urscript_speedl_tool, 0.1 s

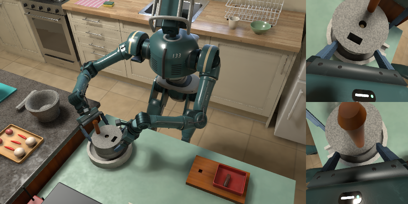R -325 982 838, 47 78 -42, -67 1 -74, 110. L -209 980 780, -61 78 12, 18 -1 98, 110. Base. Camera 1076, -3 68 73, 100 5 0

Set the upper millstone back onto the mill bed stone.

speedl(in_tool([-0.051, 0.015, -0.083, 0.00, 0.00, 0.00]), a=5) # right
rq_move(0) # right
speedl(in_tool([-0.056, -0.012, -0.073, 0.00, 0.00, 0.00]), a=5) # left
rq_move(1) # left
set_base([0.000, 0.000, 0.00])
